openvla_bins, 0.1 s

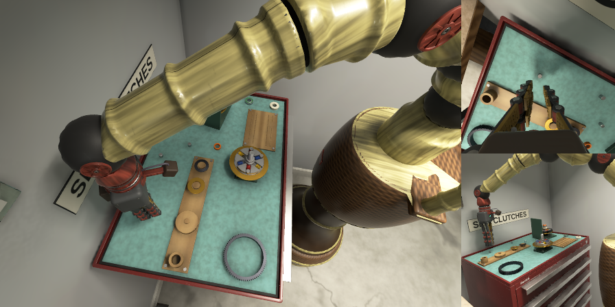R -201 131 530, -7 51 86, -35 -81 46, 22. Camera 609, 8 -51 -85

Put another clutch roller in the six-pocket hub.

124 131 133 128 128 128 43
